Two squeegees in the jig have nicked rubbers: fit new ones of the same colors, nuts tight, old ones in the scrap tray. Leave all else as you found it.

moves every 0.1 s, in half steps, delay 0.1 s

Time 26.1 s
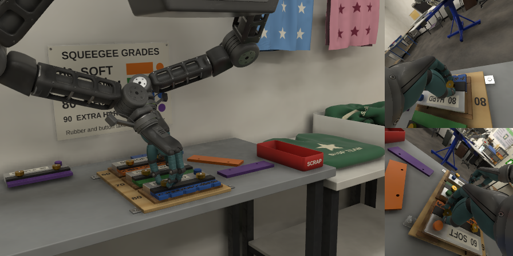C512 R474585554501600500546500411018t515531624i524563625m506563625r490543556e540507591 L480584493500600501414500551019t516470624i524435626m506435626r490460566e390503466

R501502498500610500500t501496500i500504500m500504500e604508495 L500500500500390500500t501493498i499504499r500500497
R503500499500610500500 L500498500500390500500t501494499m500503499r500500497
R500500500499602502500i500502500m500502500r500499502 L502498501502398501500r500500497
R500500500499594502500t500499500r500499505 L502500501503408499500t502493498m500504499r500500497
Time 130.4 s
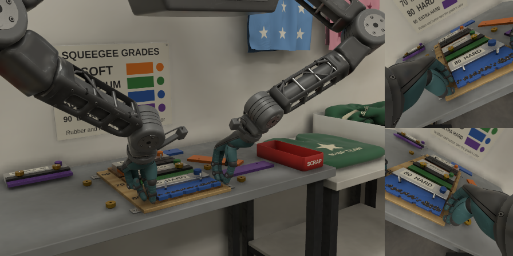C512 R518590507485599492449500586013t515533624i523560625m507561625r490540566e613499520 L471590481514599510552502415012t515467624i523440625m506439626r490460566e425491400

hold
R498498496 L504498500i501498501
R498490496i501502501 L505490499
R498474496i501503501 L504474500
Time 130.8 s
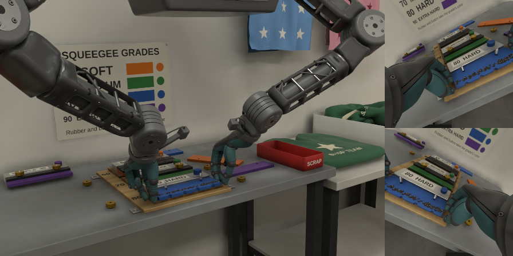C512 R518590506485599492449500586013t515533624i523560625m507561625r490540566e612500519 L471590481513599510552502415012t515467624i523440625m506439626r490460566e426491400

R497458498 L504458500i501498501
R498456496 L503456502
R498462496 L503462502
R498476496 L503476502
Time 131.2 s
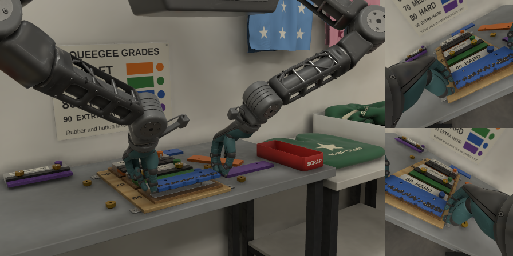C512 R518583506486599492449500586013t515533624i523561626m507561625r490540566e614497519 L471583481513599510553501415013t515467624i523439626m506439626r490460566e424488399

hold
Ri502501500
R497498498
hold
